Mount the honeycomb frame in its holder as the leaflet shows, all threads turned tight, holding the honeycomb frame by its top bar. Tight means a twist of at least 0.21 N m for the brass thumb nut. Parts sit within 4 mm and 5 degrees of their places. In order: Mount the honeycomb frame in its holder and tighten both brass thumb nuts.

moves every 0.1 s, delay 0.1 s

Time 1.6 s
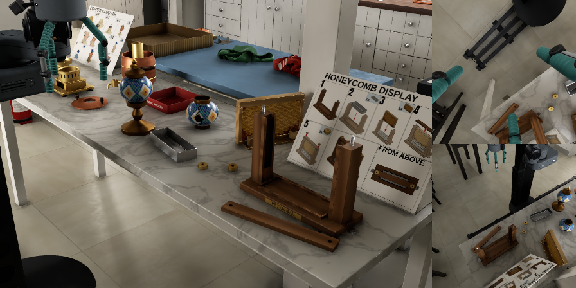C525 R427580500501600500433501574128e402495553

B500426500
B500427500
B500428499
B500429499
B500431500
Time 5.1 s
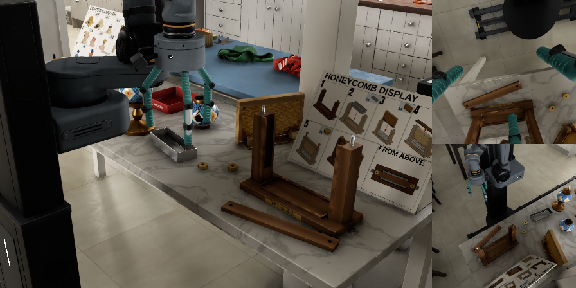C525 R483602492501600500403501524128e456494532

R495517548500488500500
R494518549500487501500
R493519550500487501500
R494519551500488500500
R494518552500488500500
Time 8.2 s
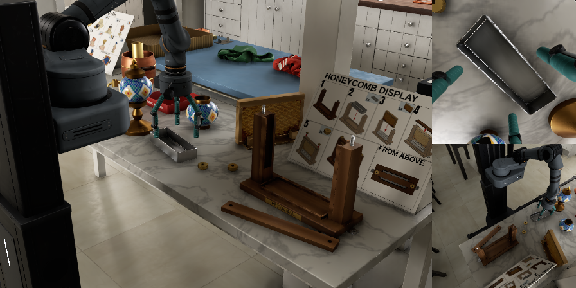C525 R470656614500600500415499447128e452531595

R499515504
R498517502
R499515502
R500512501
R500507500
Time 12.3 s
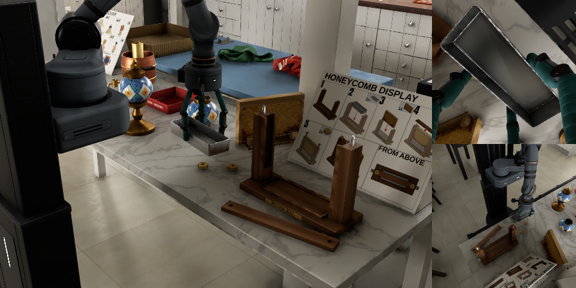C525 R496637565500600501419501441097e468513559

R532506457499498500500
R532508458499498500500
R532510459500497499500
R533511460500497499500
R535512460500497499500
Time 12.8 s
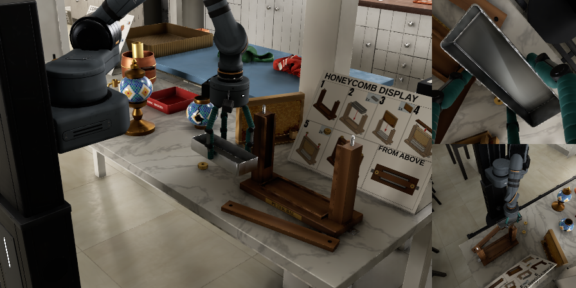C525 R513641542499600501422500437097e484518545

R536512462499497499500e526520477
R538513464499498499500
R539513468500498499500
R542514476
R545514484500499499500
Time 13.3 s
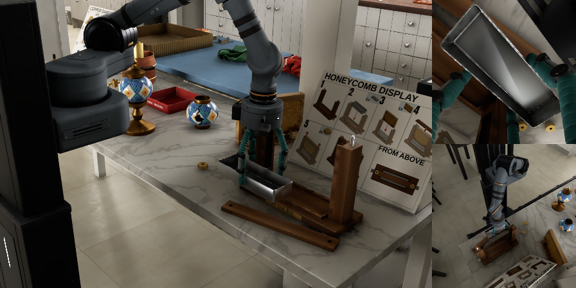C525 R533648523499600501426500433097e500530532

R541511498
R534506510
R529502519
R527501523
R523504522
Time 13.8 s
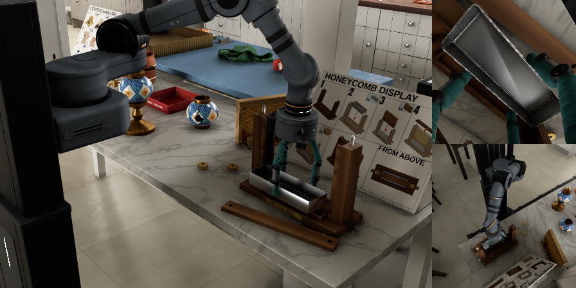C525 R552652526499600500426500433097e512539534

R518506517500500499500
R511507510
R504507504
R500505501
R499502500
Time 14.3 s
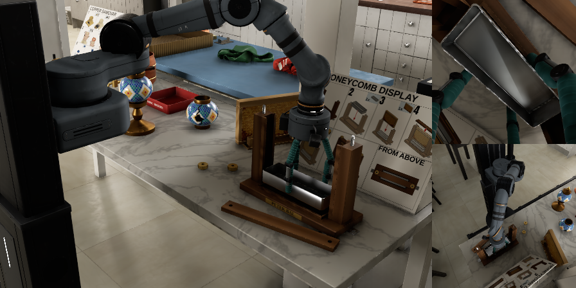C525 R559656532500600500426500433097e515544537

hold
hold
R500500500
R501502499
R501504499500501499500
R501504500
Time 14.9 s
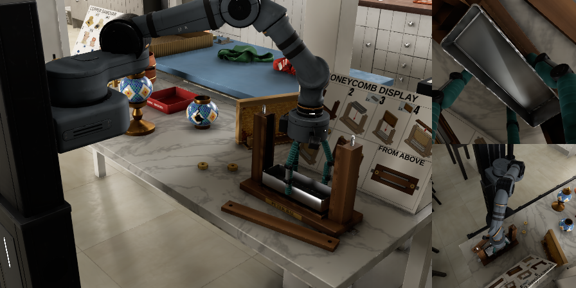C525 R559657532500600500426500433097e515545537

R500504500
R500504500
R500504500
R500504500
R500503500
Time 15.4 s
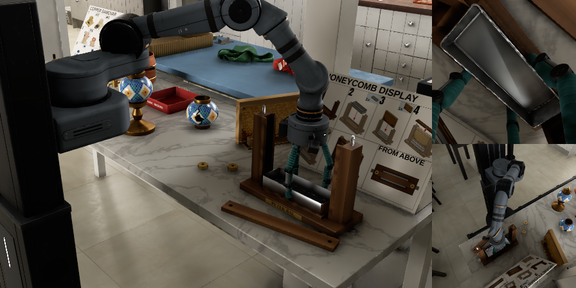C525 R559659532501600500425501433097e515546537

hold
hold
R500500500500500500500
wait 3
R500500500500500500519
hold
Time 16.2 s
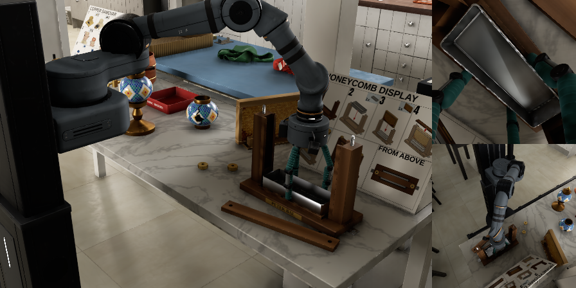C525 R559660532501600500425500433098e516547537

hold
hold
hold
hold
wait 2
R500492500
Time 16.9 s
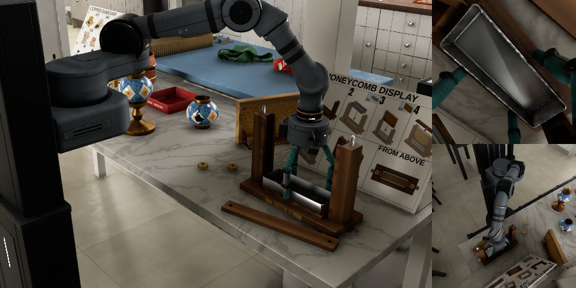C525 R559660532501600500425500433116e516547537

R500483502500500500460
R503474509500503500460
R507469518500507500460
R512465527501510500460
R514465533501513501464
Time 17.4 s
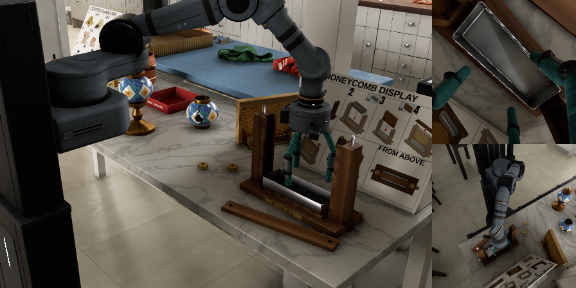C525 R561648537501600500421501439100e513538541

R513467537501516501500
R511468541501518501500
R507470543501520501500
R504473545501523501500
R502476546501526500500
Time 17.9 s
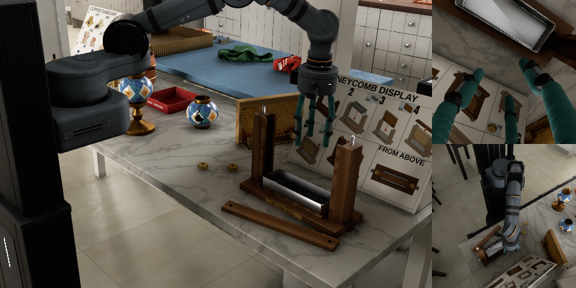C525 R567630558500600502405501468068e512535553

R499478548502527500500
R495481549502529500500
R492484551502531500500e488504527
R489488551502532499500e485506529
R487490550502533499500
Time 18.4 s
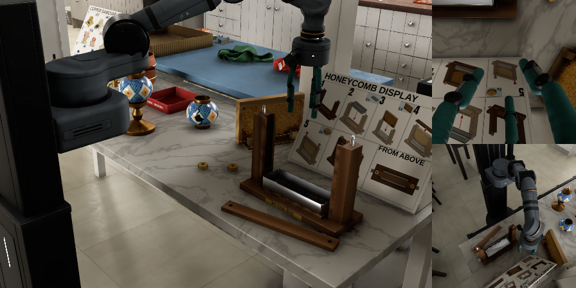C525 R565620585502600504402501521068e507535567

R486491550502534499500
R486492550502533499500
R485494550502532499500
R484496550502532498500
R482501548501530498500
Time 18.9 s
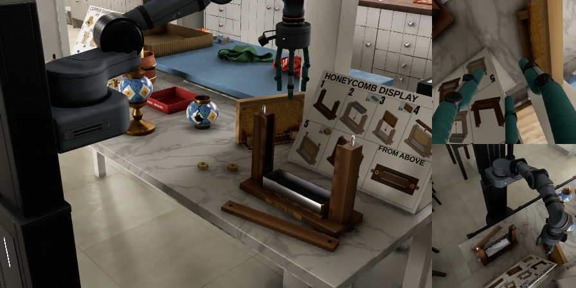C525 R557615611506600505432500574068e499539582

R481505545501526499500
R484512535501518499500
R489517523501512499500
R495517511
R499512504
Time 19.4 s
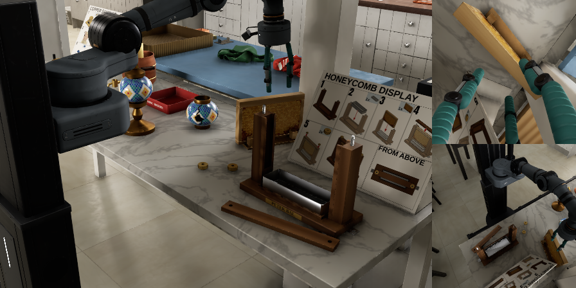C525 R548621630510599503464500593068e494546592

R501506500
hold
R500500500
hold
R500501500
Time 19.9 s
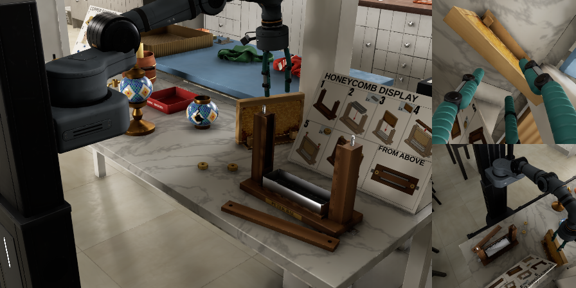C525 R549623630510599504463500593068e494547592

R498505500e496506501
R496510500501500500500e494506501
R496514501
R498516500
R500514500
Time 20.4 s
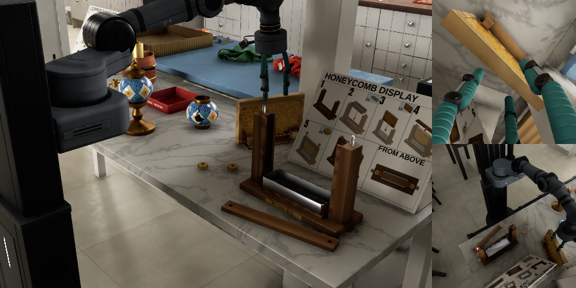C525 R547628630510599505463499593068e492550593

R501511500
hold
R500501500
hold
R500500500
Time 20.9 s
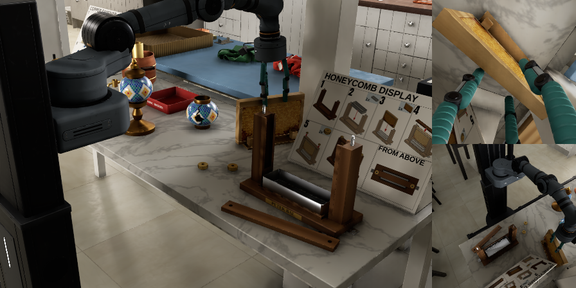C525 R547632631510599505463499593068e492552593

hold
R500500500500500500460
R500500500500500500460
R500500500500500500460
hold
hold
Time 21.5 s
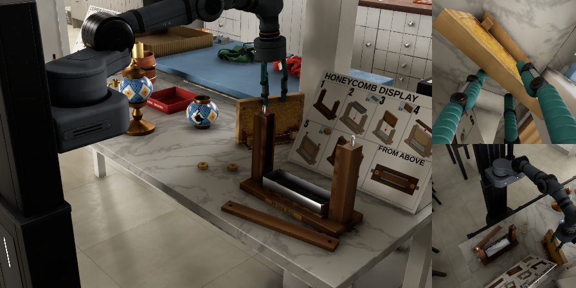C525 R547632631510599505463499593050e492552593

hold
hold
hold
hold
hold
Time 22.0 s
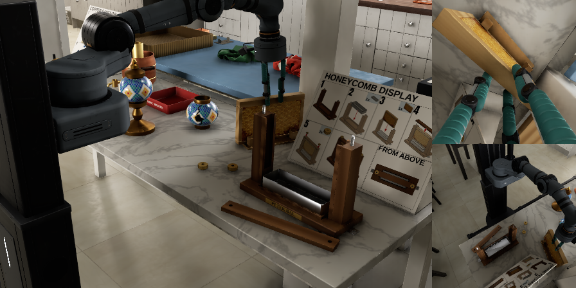C525 R547632630510599505463499593039e492552593

R500496500
R500490500
R500482500
R500474500
R500472499
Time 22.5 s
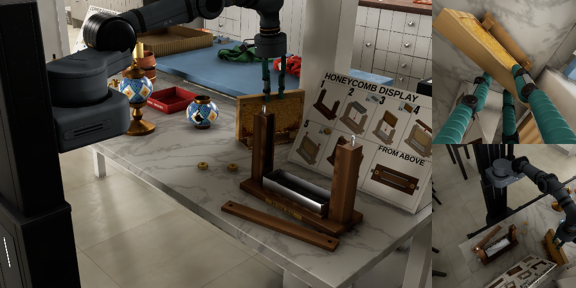C525 R547626630510599504463500593039e493548593

R500477500
R500486500
hold
hold
hold
R495490494501501500500
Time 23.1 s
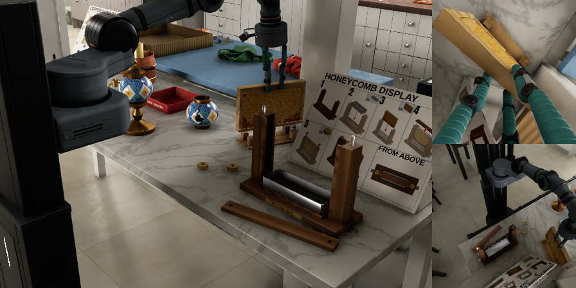C525 R547621631510599504463499593039e493545592

R491482488501503500500
R486472480500505500500
R483466473500507500500e478473487
R486462465500509500500e477469481
R488461460499511500500e480468479
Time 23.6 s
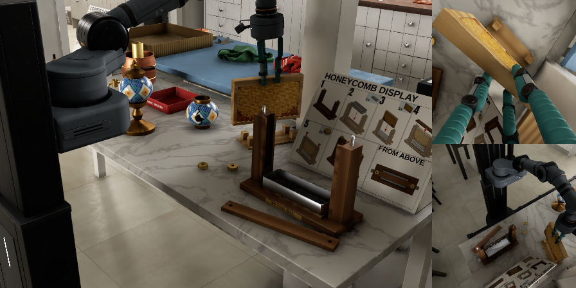C525 R542609621510599505471498596039e482532586

R493462456499513500500
R497465454500515501500
R502467452500517501500
R505468451500517500500
R508470451500517500500
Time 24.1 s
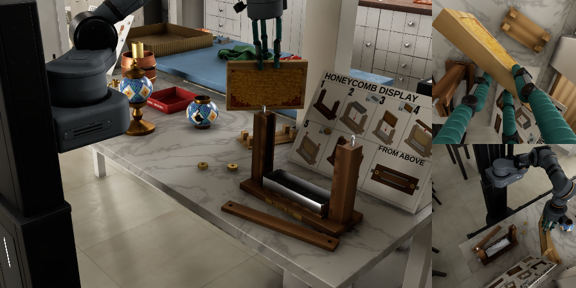C525 R540591598511599502497498600039e477519573

R509471451500518500500
R510472451500519500500
R510472451500519500500
R510472450500518500500
R511474450500518500500e512496477
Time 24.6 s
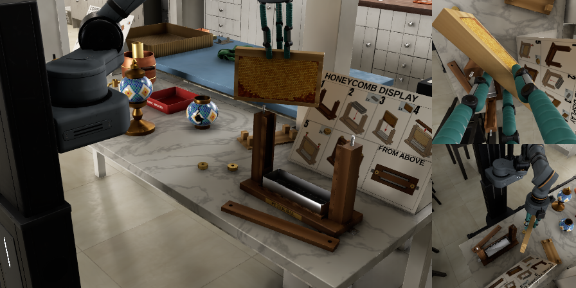C525 R544577572510599499530498595039e480512561

R511477449500518500500
R511480448500519500500
R511484447500519499500
R510489446500518499500
R509499451500516500500
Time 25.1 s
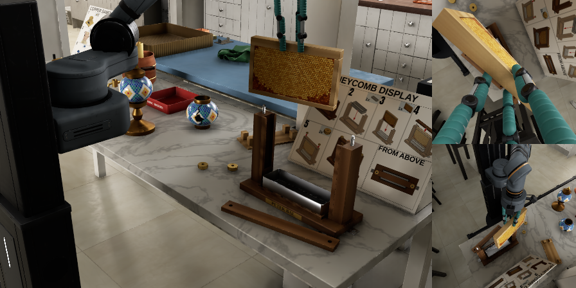C525 R550568544509600496561498579039e488511547

R508508458500514500500
R505517473500509500500
R502520487500504499500
R499516498
R498509500499500500500
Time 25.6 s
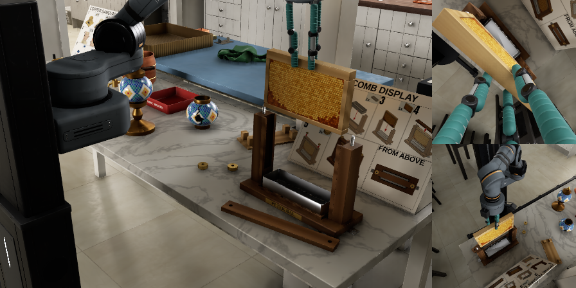C525 R554575528508600495574497567039e490515541

hold
R500499500
hold
hold
hold
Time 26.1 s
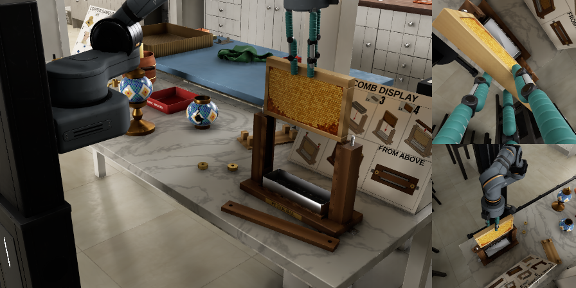C525 R553578528508600494574498567039e491515542

R499497500
hold
R498497500
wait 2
R499497500
hold
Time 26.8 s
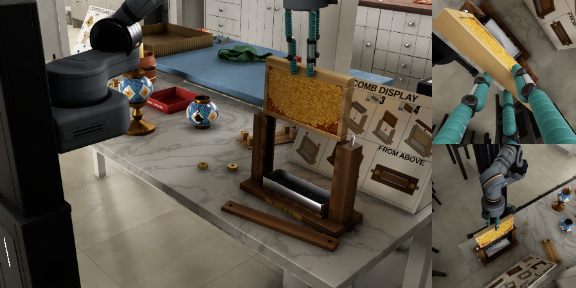C525 R553577528508600494574498567039e490515542

R500498500
R502499500
R503500500499500500500
R502501500
R501502501
R500502500
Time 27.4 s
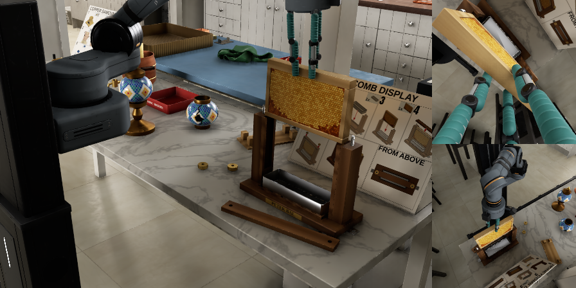C525 R555579528507599493574499567039e492516542

R499502500e500506501
R499503500e500506501
R499502500e498503501
Re499499500
hold
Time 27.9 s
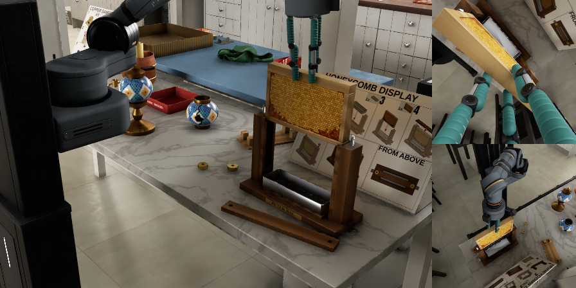C525 R555581528508599493574499567039e492518542

hold
hold
R499505500
R499515500
R499527501
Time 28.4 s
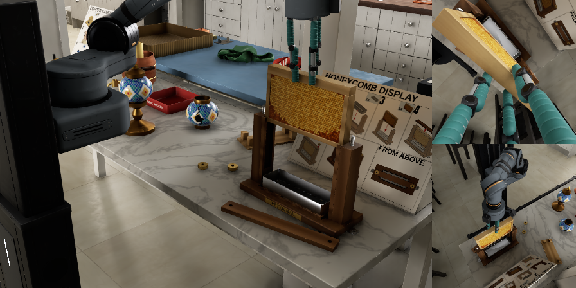C525 R555585528508599493574499567039e491519542

R499533501
R498537500
R499536500
R499530500
R499523500
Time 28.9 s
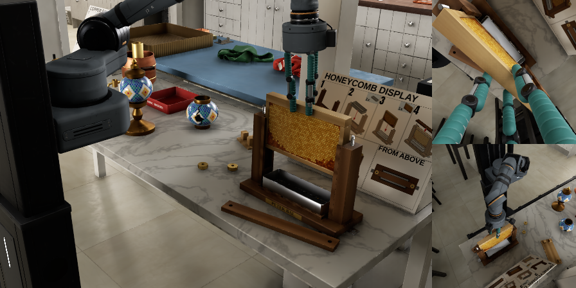C525 R555604528508599493574499567039e491527543

R499517500
R499515500
R499513500
R499512500
R499509500
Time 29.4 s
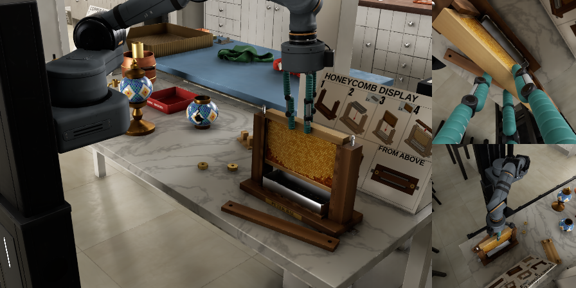C525 R555614528508599493574499567039e492532543

R499506500
R500504500
R499503500
hold
hold
